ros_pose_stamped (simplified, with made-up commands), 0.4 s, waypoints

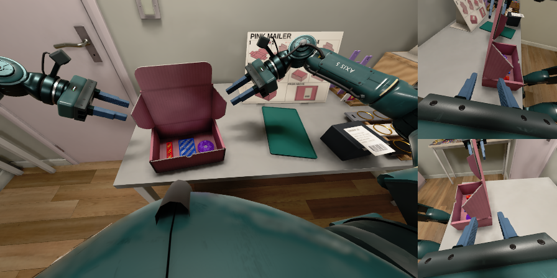R 485 -162 169, 4 82 -56, 99 3 11, 45. L 475 173 166, 7 -82 -57, -99 -2 -10, 45. Base. Head -10 49. Camera 105 -14 420, 64 -12 -76, -18 -98 0
right_pose: {position: {x: 0.4853, y: -0.1618, z: 0.1691}, orientation: {x: -0.597, y: -0.652, z: -0.359, w: 0.298}}
right_gripper: {position: 0.0446}
left_pose: {position: {x: 0.4750, y: 0.1728, z: 0.1661}, orientation: {x: 0.616, y: -0.637, z: 0.362, w: 0.292}}
left_gripper: {position: 0.0454}
base: {forward: 0.0000, left: 0.0000, turn_left: 0.000}
head: {pan: -0.182, tilt: 0.862}

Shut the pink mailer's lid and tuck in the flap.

right_pose: {position: {x: 0.4796, y: -0.1100, z: 0.1641}, orientation: {x: -0.597, y: -0.649, z: -0.362, w: 0.304}}
left_pose: {position: {x: 0.4749, y: 0.1169, z: 0.1611}, orientation: {x: 0.616, y: -0.633, z: 0.363, w: 0.296}}
base: {forward: 0.0003, left: 0.0002, turn_left: 0.000}
head: {pan: -0.173, tilt: 0.854}
